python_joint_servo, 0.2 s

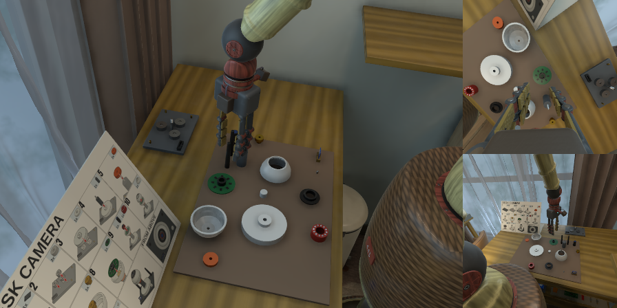R joints 22 14 38 93 0 34 -73, 526 -204 150, 2 -1 -100, 77 -64 2, 46. Torso joints 271. Camera 541 537 829, -2 -72 -69, -100 -4 6
arm.servo_j([0.391, 0.241, 0.669, 1.620, -0.002, 0.590, -1.266])
arm.gripper.move(0.046)
torso.move(0.271)

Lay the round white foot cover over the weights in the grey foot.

arm.servo_j([0.335, 0.166, 0.711, 1.721, 0.005, 0.531, -1.215])
